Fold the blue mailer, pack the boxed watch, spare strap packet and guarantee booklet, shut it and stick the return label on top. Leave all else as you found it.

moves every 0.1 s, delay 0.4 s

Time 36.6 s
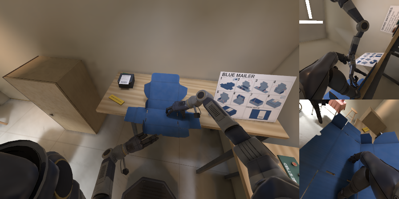C549 R543664353498600502403498525095t513490624i523600626m506601624r490541563l479540557e591608277 L502660312577529557453586519090t515506624i524401626m507401626r490460566l478461560e459632225

L503482504495498503500
Rt501504502m500499502 L503482503492496507500
Rt501506502i500499500m500498502r500500499 L504484505489495509500
Rt501505502l500500499 L504487507488494509500
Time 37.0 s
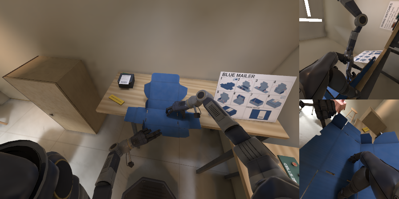C549 R543664353498600501403498525095t514490624i523600626m506601624r491541564l479540558e591608276 L507662321576530557453586519090t515506624i524401626m507401626r490460566l478461560e454635233

Rt501504501i501500500m500499501 L504490508487493510500t498496501
Rt501503501 L505491508487493510500t497495501
Ri500501500 L505491509488493510500t496494502
Rt501503501m501499501 L505492509488494510500t496493502
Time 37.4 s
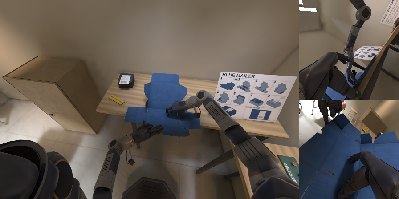C549 R543664353498600501403498525094t514491624i523600626m506601624r491541564l479540558e591608276 L508656324569546556443582503093t517509624i524401626m507401626r490460566l478461560e457633226

Rr499500501l501500501 L505494509487494510500t496491502
L504496510487493511500t496489502
Rt501502501 L504497510487494511500
Rr500500501 L504498511487494510500t496491501
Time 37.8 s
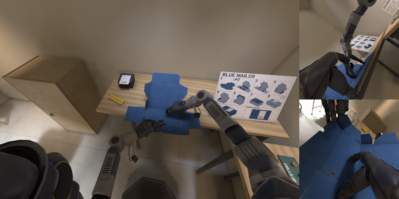C549 R543664353498600501403498525095t514490624i523600626m506601624r491541563l478540557e591608276 L510653327554566552432571481096t517511623i524401626m507401626r490460566l478461560e456632224

L504499511487493510500t497492501
Rt501503501 L504500511487494511500t497492501
L503500511487494511500t498492501
Rr500500499 L503501511487493511500
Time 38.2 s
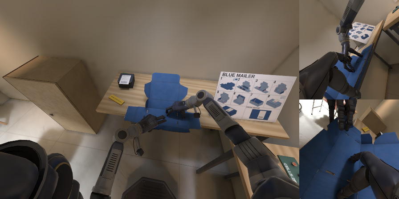C549 R543664353498600501403498525095t514490624i523600626m506601624r490541564l479540558e591608276 L511652331538583541425554461091t515507624i524401626m507401626r490460566l478461560e452634230

Rt501504501 L502502511487493511500t499493501
Rl500500499 L501503511486494510500t499494501
L501505511486494510500
Rt501503501 L500505511486494511500t499495501
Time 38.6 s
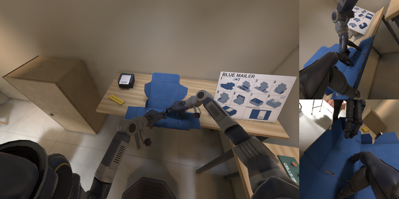C549 R543664353498600501403498525095t514490624i523600626m506601624r490541564l479540558e591608276 L512652335521594527423533445089t514505624i524401626m507401626r490460566l478461560e447636246

L499505511486494512500t500495501e499488548
L499506511486493511500e502485545
Rt501502501l500500501 L499506511486493511500t500495501
Rt501503501 L500506510487494511500
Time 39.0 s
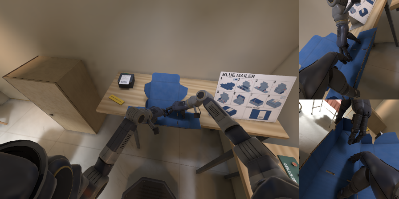C549 R543664353498600501403498525095t514490624i523600626m506601624r490540564l479540557e591608276 L512654339504600509426509433089t514504624i524401626m507401626r490460566l478461560e445634266

L499507510487494510500
L499509507488495508500
Rt501505501i500497500m500496501 L498510504491496507500
R500507496t501511503i500494501m500493502r500500499l501500499 L498512502493497506500
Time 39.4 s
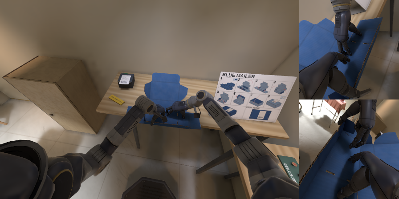C549 R543664353498600501403498525095t514490624i523600626m506601624r490540564l478540558e591608276 L512656342488599488434483426090t515505624i524401626m507401626r490460566l478461560e447628284

R500505497t501520504i500488501m500487502r500501498l501500498 L497512501494498504500
R500503497t502533503i500483501m501481500r500500497 L497510500497499502500
R501501498t502539501i499481500m501478499l500500498 Lt500489503
R501499499t503537497i499483499m500483498r500500497l500500498 Lt500488503i499500499
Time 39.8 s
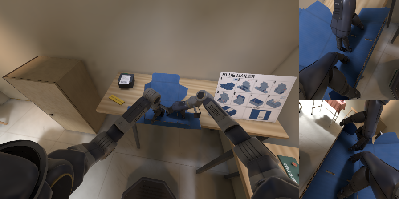C549 R543664353498600501403498525094t514491624i523599626m505601624r490540564l478540558e591608276 L511658344479594473443466426092t515507624i524401626m507401626r490460566l478461560e451623291

R498498499t503531493i499488498m500489498l500501498 Lt500487503
R498497499t500477497i501513499m500512502r500500502l500500502 Lt501485504m499499500
R500494499t499484500i502499500m501498502 Lt501484504m499498500
R500493500t498478501i501506500m500505502 Lm499497500
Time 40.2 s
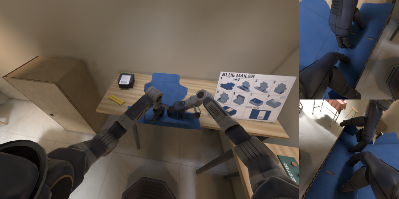C549 R544663353500600501403500525049t515517628i523581627m506581624r490540561l479540556e591607277 L511659345477593470445462426095t514511623i524401626m507401625r490460566l478461560e451623293

R500493500m500499500r500500502l500500502 Lt502484503i500499500
R504493497501500503500t500492500i500507500m500507500r500500502 Lt503484502m499497500
R509492494502501506500t500498500i500502500m500502500r500500502l500500502
R516491489502502509500t500499500i500501500m500501500r500500502 Lt503486502m498497501
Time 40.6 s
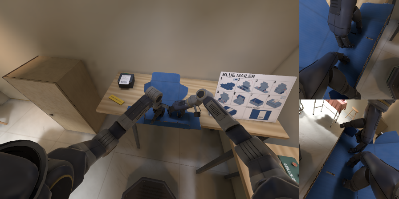C549 R544661352500600500403500525050t515516625i524581626m506581626r490540562l478540557e592607276 L511659345477593471444463426092t513508624i524401625m507402625r490460566l478461560e451623292

R522490484503502513500t500503500i500497500m500497500r500500502l501499501 Lt502490501
R525490481504503515500t500506500i500499500r500500501e510514468 Lt501493501m499497501
R526490481505503516500t500503500i500497500m500497500r500500501e508513468 Lt500494501
R523491480505503516500t500506499m500497499 Lt500496501
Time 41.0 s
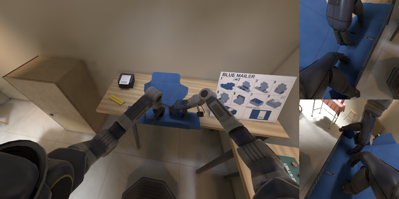C549 R545659351495600502403495525059t515510625i524584626m506584626r490540564l478540558e594608273 L511659344477593471444463426087t515502625i524401625m507401625r490460566l478461560e451623292

R520493479504503516500t501513498i500492499m500493498r500500497l500500498 Lt500496501m499496500
R515495478504502516500t500501500i500499500m500498500r499500500l500501500 Lt500497501
R509497476505502516500t500506500i500495500m500495500r500500498l500501499 Lt499497501
R504500475505503516500t499494501i500500501m500501501r500500502l500500501 Lt499497501
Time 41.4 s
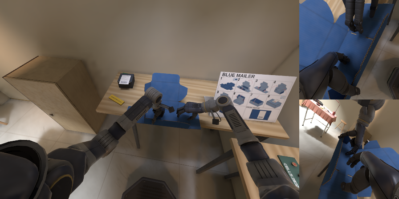C549 R556653343471595510409469528052t515514625i524581626m506581626r490540566l479539559e598616256 L511659345478593471444464425085t516501625i524401625m506402625r490460566l478461560e451623292

R501501476505503515500t500497500i500499500 Lm500495500
R499501481504502511500m500501500 Lt499496500
R498501487502501507500
Lt499497500
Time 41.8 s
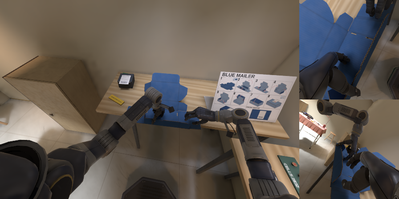C549 R561651334452586518419449529042t515520624i524578625m506577625r490540565l479539559e594622246 L511659345478593471444464425087t516503625i524401625m506402625r490460566l478461560e451623292

Li500499501m500494501
R500500500
Lt499499500
R497500501500500500500 Li500498499m500493500
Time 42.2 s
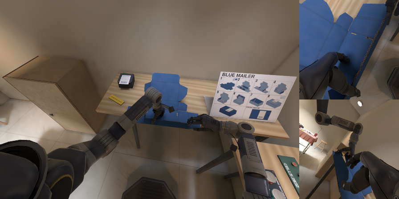C549 R561651325438574525431433528044t515517624i524577626m506577625r490540566l478539559e587628238 L511659345478593471444464425087t515503625i524401625m506402625r490460566l478461560e451623292

R486501506 Lt499499501i501496499
R476502512500501500500e496502503 Lt499499500i501497498
R480503521e503497512 Li501498498m500492499
R488502529500501500500e508492522 Lt499498501i500497499m500496500
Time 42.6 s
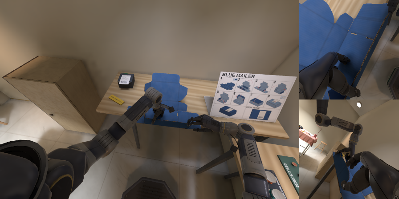C549 R561651325438574525431433528044t515517624i524577626m506577625r490540566l478539559e587628238 L511659345478593472444464425087t515504624i524401627m506402626r490460566l478461560e451623292

R490501532e508490527 Lt499495501i500500501m500501500r500500499l500500499
R487501529 Li500501501m500502500r500500497l501500497
R480501524 Lt500492501
R473500518t499501500 Lt500492501i500501500m500503500r500500497
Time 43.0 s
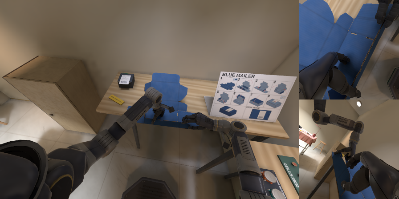C549 R554652331438574525431433528044t515517624i524577626m506577625r490540566l478539559e587628241 L511659345478593472444464425090t516505624i524400625m506402626r490460566l478461560e451623292

R469499508t498501501 Lt500495501r500500497l500500498
R468499498 Lt499497501i500499500m501500500l500500498
R472500491 Lt499499501m500498500r500499498l500499498
R477500488t500503500e493507487 Lt499499500i500498500
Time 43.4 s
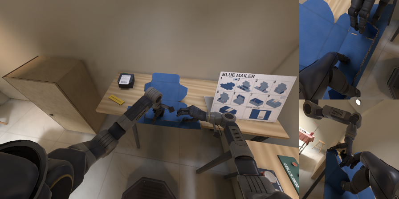C549 R548652343438574525431433529045t516516624i524577626m506577625r490540566l478539559e588624252 L511659345478593472444464425087t515504625i524401626m506403625r490460564l479461557e451623291

R486500491 Lt500498500m500498500r499499500l500499500
R495500496 Lt500494501i499500500m500501500l500500501
Rt501502499 Lt499491501i500502500m500503500r500499499l500500499
R501500501t502502499 Li500501500r500499498l500499498
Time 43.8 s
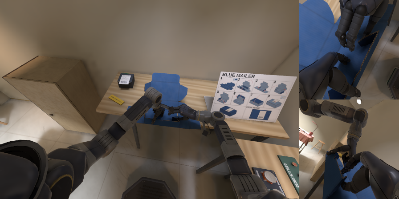C549 R534652343438574526431433529046t514516625i524577626m506577625r490540566l478539559e584627249 L511659345478593471444464425089t515506625i524401626m506404625r491460561l479460555e451623291

R509500506 Lt499494501m500501500r500499497
R518500511t502500500 Lt499498501i500499500m500498500
R525500510t502499500 Lt499500501r499500500l501501501
R527500506 Lt499500500i500498499m500498500r500501502
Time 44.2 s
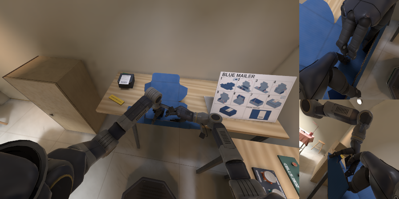C549 R532652342438574526431433529043t513518624i524577626m506577625r490540566l478539559e583628249 L511659345479593471444464425086t516504625i524401626m506405625r490459560l478460554e451623291

R522499503t500498500 Lr500501503l501501502
R515499501 Lt499492501i499500500m500501500
R511499500498501499500 Lt499491502i499501501m500502500r500499499l500499499
R512498500496503498500t500501500i500499500 Lt499494501m500501500r500499498
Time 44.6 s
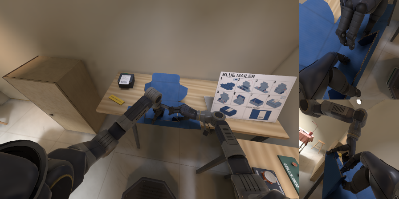C549 R540652346438574526432433528043t515518624i524577626m506577625r490540566l478539559e587625253 L511659345478593471444464425089t516507625i524401626m506404625r490458559l479459553e451623291

R519496501493506497500t500505500i500497500m500498500r500500499 Lt499497501i500499500
R528495501490508496500t500502500i500498500r499500500e514493495
R532494502489509496500t500504500i500498500m500498500r500500499e517490496
R532494504488510496500t500499500r500500501 Lt499494501i500500499
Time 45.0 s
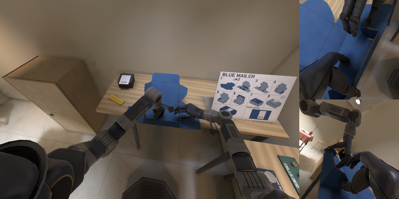C549 R547652346439575525431434531044t515517624i524577626m506577625r490540566l478539559e589623254 L511659345478593471444464425086t516504625i524401627m506404625r490459560l479459554e451623291

R528496507487510495500 Lt500491501i500501500m500501500r500500499l500500499
R523498511488511495500 Lt500490501i500502500m500502500r500499498
R518501515489512496500i500501500 Lt499493501i500501501m500501500l500500498
R513503518489512496500 Lt499497501m500499500l500500499
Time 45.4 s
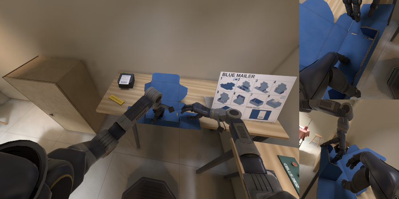C549 R560650347446582520433444549039t516520624i524574625m506575625r490540566l478539559e595620252 L511659345478593471444464425088t516506625i524401626m506404625r490458559l478459553e451623291

R509505521489512496500 Lt499499500i500499500m500498500r500500501l501500501
R508506522489512497500 Lt499500500m500497500r500501502
R507506522489513497500 Li500498499r500501503l501501503
R506506522489513496500e504485519 Lr500501503
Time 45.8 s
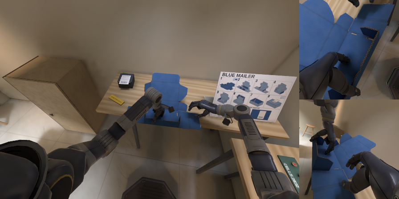C549 R570650352454588513440459569040t515519624i524574625m506574625r490540566l478539559e599615255 L511659345479593471444464425084t516502625i524401626m506406625r490457557l478459552e451623291

R504507521490511496500 Ll500501502
R499509520492510497500 Lt499499500r500501502l500500502
R488514516495507498500 Lm500499500
R479517511498503498500 Lt499499500i500497500r500500502
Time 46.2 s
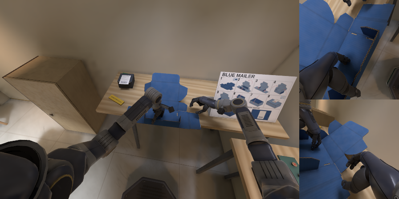C549 R574653361460592505454475585040t515519624i524575626m506574625r490540567l478539559e600610263 L511659345479593471444464425088t516505625i524402626m506403625r490458560l479460554e451623291

R480515507 Ll500501501
R486510504 Lt499499500
R493505501 Lr500500501l500501501
hold
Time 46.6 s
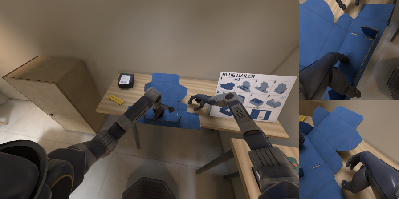C549 R572658369464593499464487592040t515519624i524575626m506574625r490540567l478539559e597607271 L511659345479593472444464425089t516506624i524401626m506403625r490459562l479460556e451623291

hold
hold
hold
R499499500
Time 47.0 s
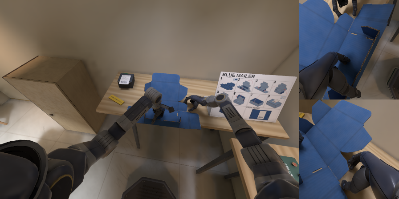C549 R567662371465594499464487592040t515519624i524575626m506574625r490540567l478539559e595608272 L511659345479593472444464425089t516506624i524401626m506402625r490459563l478461557e451623291

Ll501500501
Lt499499500
R499499499 Lm500499500r500501501
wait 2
R500500494498495503500 Lt499499501
R501499488497490506500
R501494487502488505500
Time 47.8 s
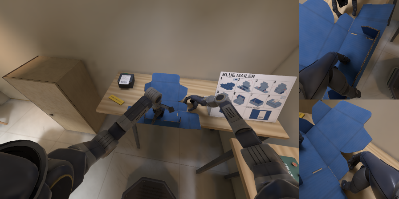C549 R567662371465594500464487592040t515519624i524575626m506574625r490540567l478539559e595608271 L511659345479593472444465425090t516506624i524401626m506402625r490460564l479461558e451623291

R500491487508487503500i500499500 Lt499494501i500499499m500501500
R500491487510486502500 Lt499489502i500501500m500503500r500499498l500499498
R498491488510486501500 Lt499485502i500503500m500505500r500500497l500500497
R495491490510486499500e504499497 Lt499489502i500502501m500503500
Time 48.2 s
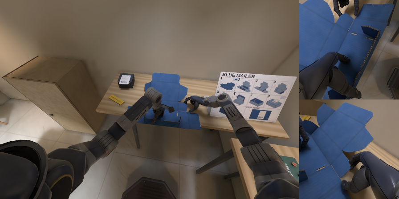C549 R567662368461592495458487590040t515519624i524575626m506574625r490540567l478539559e595607273 L511659345479593472444464425092t516508624i524401626m506402625r490460565l479461558e451623291

R491491490510487497500 Lt499493501r500500497l501500498
R487492491510487495500 Lt499497500i500501500m500499500r500500497l501499498
R484494491510487494500 Lt499498500r500499498l500499498
R481495493510488493500i501500500 Lt499499500i501500500m500498500l500499499
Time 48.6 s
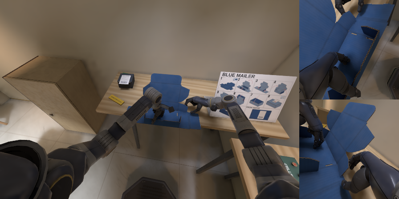C549 R567657362459591500439473574040t515519624i523574626m506574625r490540567l478539559e596609270 L511659345479593471444464425085t516503625i524401626m506405625r490460563l479461556e451623291

R479495494510488491500m501503501 Lt499499500i502499500r499499501l500500501
R479496497509489489500i501501500m501504501 Lt499499500r499500502l500500502
R482500499509490489500m500501500 Lt499500500m500499500r500500503l500501503
R482503501509491488500
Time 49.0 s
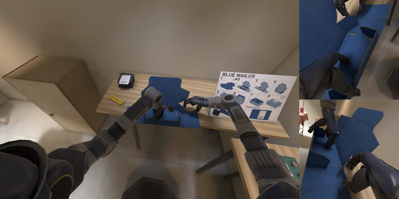C549 R563655359465593506426468559038t515519624i523574625m506572625r490540567l478539559e597610267 L511659345478593472445464425085t516503625i522401626m506405625r491460560l479460554e450623291

R480505504509492488500 Lr500500502
R478508507509493487500 Lm500499500l500500501
R479511509509494487500e495496510 Lr500500501
R484510508507496490500 Lt499499500r500500501
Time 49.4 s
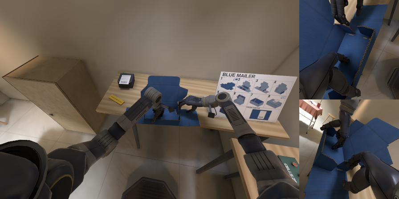C549 R556653358478596515413473541040t515519624i524574625m506574625r490540567l478539559e597611267 L511659345479593472445465425087t516504625i522400626m506404625r490459562l479460556e451623291

R491506506504498494500 Li502499500l501500501
hold
Rm500502501
R505496496499500503500
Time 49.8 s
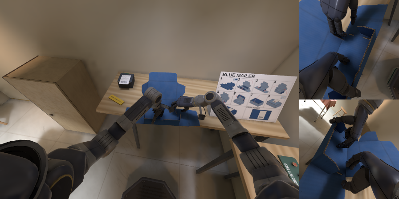C549 R547658362496596528404488527040t515519624i524574625m506574625r490540567l478539559e594610270 L511659345479594472445465425088t516505624i521400626m506403625r490459564l478461557e451623291

R512493493497500506500
R519491491495500509500 Lr500500501
R524490490495500512500m501500500
R529494493497501514500
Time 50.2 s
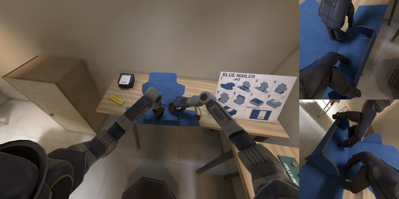C549 R546659363498595530404490525040t515519624i524574625m506574625r490540567l478539559e594610270 L511659345479594472445465425088t517505624i521401626m506403625r490459564l479461558e451623291

R529499496499501514500m500499499
R522501498500500511500
R514501500500500507500
R507498500498502505500
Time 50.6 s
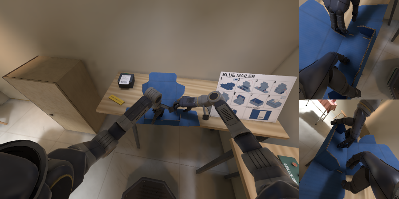C549 R554655359483596524406477527041t515519624i524574625m507575626r490540567l478539559e596611267 L511659345479593472445465425088t517505624i521401626m506403625r490459565l479461558e451623291

R502496498496504505500t500499500i500501500m500501500
R501493496493506507500
R501490495489508509500t500498500i500502500m500502500e504498498
R502489495488509510500e505498498
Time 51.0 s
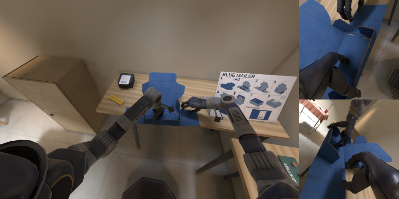C549 R563655359469592524411463528040t515519624i524574625m506574625r490540567l478539559e596611267 L511659345479593472445465424088t517505624i521401626m506403625r490459565l479461558e451623291

R503489495488509510500m500502500
R502490495488509511500
R502490495488509511500t500498500i500501500
R501490495488509510500
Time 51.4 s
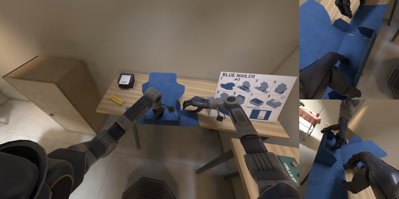C549 R563651357460590516420458542043t515518624i524576625m506576625r490540567l478539559e597611265 L511659345479593472445465425089t517505624i521401626m506403625r490459565l479461558e451623291

R500490496489509510500i500502500m500501500
R500492497489509511500
R498494499488509511500
R497495501488509511500
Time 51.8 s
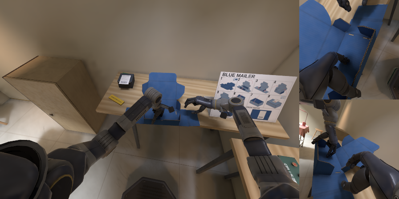C549 R564647354447585506434455560045t515517624i524577625m506577625r490540567l478539559e598612263 L511659345479594472445465425089t517505624i521401626m506403625r490459565l479461558e451623291

R496496502488509510500
R495497503488509510500e500502498
R495498503488509511500
R495497503489509511500
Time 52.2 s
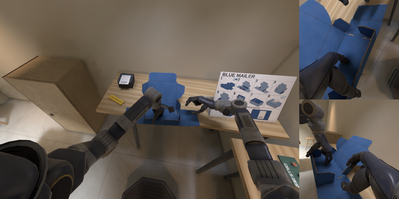C549 R563643353434575500451458576047t515516624i524578625m506578625r490540567l478539559e597615260 L511659345479594472445465424089t517505624i521401626m506403625r490459565l479461558e451623291

R494497503489509510500
R495497503488509510500
R495498503488509511500
R494498503488509511500
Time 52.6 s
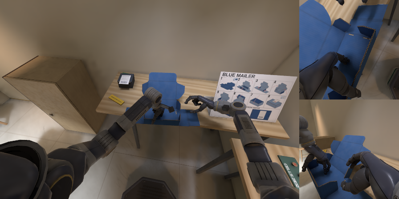C549 R561641355422563497469467589047t515516624i524578625m506578625r490540567l478539559e596616259 L511659345479594472445465424089t517505624i521401626m506403625r490459565l479461558e451623291

R493499504488509510500
R492501505489509510500
R491502507489509511500e496503497
R489505509488509511500
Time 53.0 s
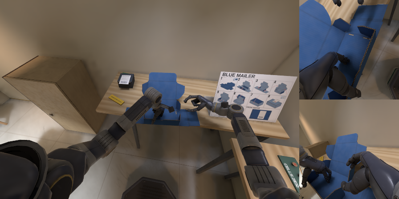C549 R558640356413549498487480597047t515516624i524578625m506578625r490540567l478539559e594619256 L511659345479594472445465424089t517505624i521401626m506403625r490459565l479461558e451623291

R488507511488509510500
R487508511488509510500
R487509511489509510500
R490507509492507508500
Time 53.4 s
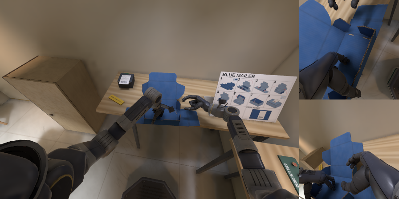C549 R554640359406533503502497600047t515516624i524578625m506578625r490540567l478539559e592621255 L511659345479593472445464425089t517505624i521401626m506403625r490459565l479461558e451623291

R493504506494505505500
R496502503
hold
hold
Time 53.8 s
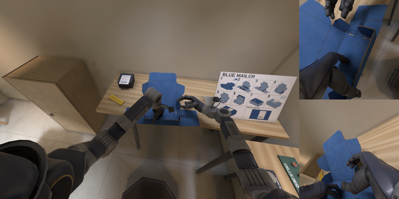C549 R549643364403521510513515598047t515516624i524578625m506578625r490540567l478539559e589622256 L511659345479594472445465425089t517505624i521401626m506403625r490459565l479461558e451623291

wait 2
R497499503500496500500
R494499505500493500500
R495503499500495500500
R497507490500498500500
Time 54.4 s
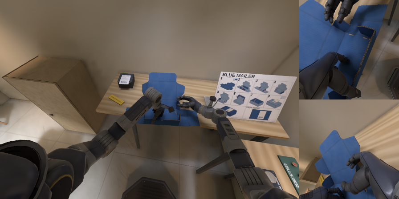C549 R548644366402517513517520596047t515516624i524578625m506578625r490540567l478539559e588622256 L511659345479594472445465425089t517505624i521401626m506403625r490459565l479461558e451623291

R498504486501499500500
R497500485
R498499485502500500500
R498500484e500506485
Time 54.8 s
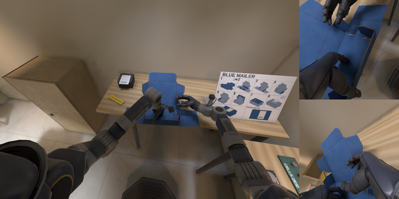C549 R546645366402517507510521597047t515516624i524578625m506578625r490540567l478539559e588621259 L511659345479594472445465425089t517505624i521401626m506403625r490459565l479461558e451623291

R497501485502499500500
R497503486503499500500m499499501
R498505488504499500500
R499507491506499499500
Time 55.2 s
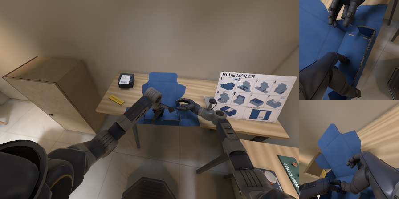C549 R545645360402517507510518598048t515516624i524578625m507579625r490540567l478539559e587625252 L511659345479594472445465425089t517505624i521401626m506403625r490459565l479461558e451623291

R499508495507498499500
R499508498506498500500
R498510499507498500500
R497512499509498499500m498500499
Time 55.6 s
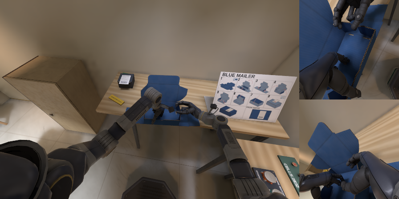C549 R544646355402517507509514599048t515515624i524578625m507579626r490540567l478539559e586627248 L511659345479594472445465424089t517505624i521400626m506403625r490459565l479461558e451623291

R497513499508499499500
R498512500505499500500m497501500
R499510500502500500500m497502500
R499509500499500500500t497499500
